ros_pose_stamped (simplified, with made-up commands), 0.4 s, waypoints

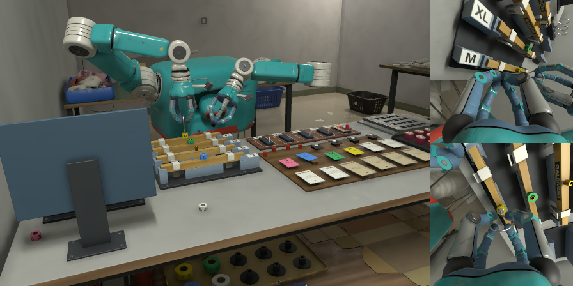R 325 -229 941, -1 1 -100, 18 -98 -1, 20, tips 0 -17 123, 17 0 123, 0 16 123, -16 0 123. L 328 -112 917, 21 -67 -71, 82 -27 50, 3, tips 0 8 122, 8 0 121, 0 -8 122, -8 0 122. Base. Camera 1358 -677 1241, -83 45 -33, 49 87 -4
right_pose: {position: {x: 0.3251, y: -0.2289, z: 0.9413}, orientation: {x: -0.996, y: -0.088, z: 0.002, w: 0.003}}
right_gripper: {position: 0.0203}
right_thumb: {thumb_x: 0.0000, thumb_y: -0.0172, thumb_z: 0.1229}
right_index: {index_x: 0.0170, index_y: 0.0000, index_z: 0.1230}
right_middle: {middle_x: 0.0000, middle_y: 0.0165, middle_z: 0.1229}
right_ring: {ring_x: -0.0160, ring_y: 0.0000, ring_z: 0.1226}
left_pose: {position: {x: 0.3281, y: -0.1123, z: 0.9172}, orientation: {x: 0.790, y: 0.479, z: -0.092, w: 0.371}}
left_gripper: {position: 0.0026}
left_thumb: {thumb_x: 0.0000, thumb_y: 0.0077, thumb_z: 0.1224}
left_index: {index_x: 0.0077, index_y: 0.0000, index_z: 0.1212}
left_middle: {middle_x: 0.0000, middle_y: -0.0083, middle_z: 0.1218}
left_ring: {ring_x: -0.0076, ring_y: 0.0000, ring_z: 0.1218}
base: {forward: 0.0000, left: 0.0000, turn_left: 0.000}

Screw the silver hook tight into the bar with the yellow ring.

right_pose: {position: {x: 0.3248, y: -0.2288, z: 0.9753}, orientation: {x: -0.980, y: -0.201, z: 0.001, w: 0.002}}
right_gripper: {position: 0.0258}
right_thumb: {thumb_x: 0.0000, thumb_y: -0.0196, thumb_z: 0.1225}
right_index: {index_x: 0.0205, index_y: 0.0000, index_z: 0.1226}
right_middle: {middle_x: 0.0000, middle_y: 0.0195, middle_z: 0.1230}
right_ring: {ring_x: -0.0199, ring_y: 0.0000, ring_z: 0.1227}
left_pose: {position: {x: 0.3280, y: -0.1122, z: 0.9174}, orientation: {x: 0.790, y: 0.478, z: -0.092, w: 0.371}}
left_gripper: {position: 0.0000}
left_thumb: {thumb_x: 0.0000, thumb_y: 0.0050, thumb_z: 0.1211}
left_index: {index_x: 0.0062, index_y: 0.0000, index_z: 0.1206}
left_middle: {middle_x: 0.0000, middle_y: -0.0059, middle_z: 0.1208}
left_ring: {ring_x: -0.0044, ring_y: 0.0000, ring_z: 0.1205}
